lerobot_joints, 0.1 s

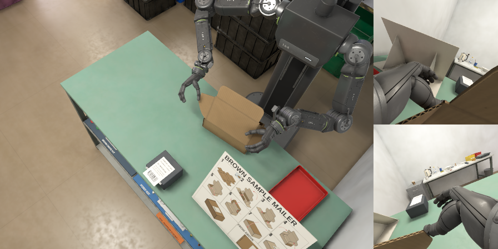R joints 47 70 -68 114 -6 -33 153, 582 -253 966, 59 67 -44, 78 -62 9, 52, tips 12 7 105, 18 72 105, 4 72 106, -11 72 102, -23 73 92. L joints 25 23 -35 112 -1 -52 103, 593 56 968, 53 -72 -44, -83 -55 -10, 52, tips 13 -7 104, 18 -72 106, 3 -72 105, -10 -72 102, -23 -74 91. Torso joints 711. Base. Camera 1203 162 2084, -40 -27 -88, -63 78 4
{"right_j1.pos": 46.9, "right_j2.pos": 70.1, "right_j3.pos": -67.6, "right_j4.pos": 114.2, "right_j5.pos": -5.8, "right_j6.pos": -33.0, "right_j7.pos": 153.1, "right_grip.pos": 64, "right_thumb_x.pos": 11.5, "right_thumb_y.pos": 7.1, "right_thumb_z.pos": 104.5, "right_index_x.pos": 17.9, "right_index_y.pos": 71.5, "right_index_z.pos": 105.1, "right_middle_x.pos": 3.8, "right_middle_y.pos": 71.6, "right_middle_z.pos": 105.5, "right_ring_x.pos": -10.9, "right_ring_y.pos": 71.6, "right_ring_z.pos": 102.3, "right_little_x.pos": -22.8, "right_little_y.pos": 73.3, "right_little_z.pos": 91.9, "left_j1.pos": 24.5, "left_j2.pos": 23.3, "left_j3.pos": -34.8, "left_j4.pos": 112.1, "left_j5.pos": -1.0, "left_j6.pos": -51.7, "left_j7.pos": 103.3, "left_grip.pos": 64, "left_thumb_x.pos": 12.6, "left_thumb_y.pos": -7.1, "left_thumb_z.pos": 103.9, "left_index_x.pos": 17.8, "left_index_y.pos": -71.5, "left_index_z.pos": 105.8, "left_middle_x.pos": 3.3, "left_middle_y.pos": -71.6, "left_middle_z.pos": 105.0, "left_ring_x.pos": -10.3, "left_ring_y.pos": -72.0, "left_ring_z.pos": 102.1, "left_little_x.pos": -23.0, "left_little_y.pos": -74.0, "left_little_z.pos": 91.3, "t1.pos": 710.8, "forward.pos": 0.0, "left.pos": 0.0, "turn_left.pos": 0.0}

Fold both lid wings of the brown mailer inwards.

{"right_j1.pos": 52.7, "right_j2.pos": 68.8, "right_j3.pos": -72.2, "right_j4.pos": 109.2, "right_j5.pos": 0.8, "right_j6.pos": -19.0, "right_j7.pos": 143.7, "right_grip.pos": 68, "right_thumb_x.pos": 12.9, "right_thumb_y.pos": 3.9, "right_thumb_z.pos": 104.5, "right_index_x.pos": 17.6, "right_index_y.pos": 72.2, "right_index_z.pos": 106.0, "right_middle_x.pos": 3.8, "right_middle_y.pos": 71.7, "right_middle_z.pos": 105.5, "right_ring_x.pos": -10.9, "right_ring_y.pos": 71.7, "right_ring_z.pos": 102.3, "right_little_x.pos": -23.1, "right_little_y.pos": 73.0, "right_little_z.pos": 91.8, "left_j1.pos": 30.2, "left_j2.pos": 27.2, "left_j3.pos": -39.4, "left_j4.pos": 108.1, "left_j5.pos": 12.4, "left_j6.pos": -43.7, "left_j7.pos": 96.4, "left_grip.pos": 65, "left_thumb_x.pos": 12.6, "left_thumb_y.pos": -6.1, "left_thumb_z.pos": 104.9, "left_index_x.pos": 17.8, "left_index_y.pos": -71.6, "left_index_z.pos": 105.8, "left_middle_x.pos": 3.3, "left_middle_y.pos": -71.8, "left_middle_z.pos": 105.0, "left_ring_x.pos": -10.2, "left_ring_y.pos": -72.1, "left_ring_z.pos": 102.1, "left_little_x.pos": -23.1, "left_little_y.pos": -74.0, "left_little_z.pos": 91.3, "t1.pos": 710.7, "forward.pos": 0.0, "left.pos": -0.1, "turn_left.pos": 0.0}
